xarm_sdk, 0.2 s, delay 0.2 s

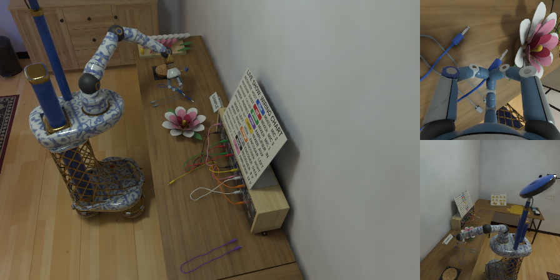R 588 -25 108, 4 -56 -83, -84 -47 28, 2, tips 0 -10 132, 7 3 129, -6 6 133. Base. Camera -141 -1496 1430, 38 56 -74, 86 -52 5
arm.set_servo_cartesian([588.1, -25.4, 108.0, 161.4, -29.3, -51.3])
arm.set_gripper_position(10)
arm.move_thumb(0.0, -10.2, 132.0)
arm.move_index(7.1, 3.1, 128.6)
arm.move_middle(-6.2, 5.9, 132.8)
base.move(0.0, 0.0, 0.0)

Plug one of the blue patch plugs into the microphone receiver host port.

arm.set_servo_cartesian([590.3, -21.6, 146.5, 161.0, -30.1, -42.3])
arm.set_gripper_position(0)
arm.move_thumb(0.0, -4.9, 128.5)
arm.move_index(3.3, 1.8, 125.9)
arm.move_middle(2.7, -1.7, 125.2)
base.move(0.0, 0.2, 0.0)
